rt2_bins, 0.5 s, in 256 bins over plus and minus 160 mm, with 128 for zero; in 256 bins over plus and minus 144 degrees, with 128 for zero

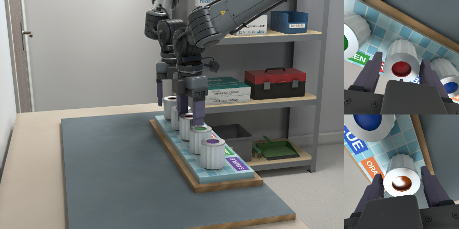R 141 69 101, 0 0 -100, 98 -20 0, 64. L 139 260 101, -1 0 -100, 29 -96 0, 64. Base. Camera 467 1410 474, -22 -93 -29, -97 24 -1

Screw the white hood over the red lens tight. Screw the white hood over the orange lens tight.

0 128 128 128 128 128 182 81 128 128 128 128 128 181 80 128 128 128
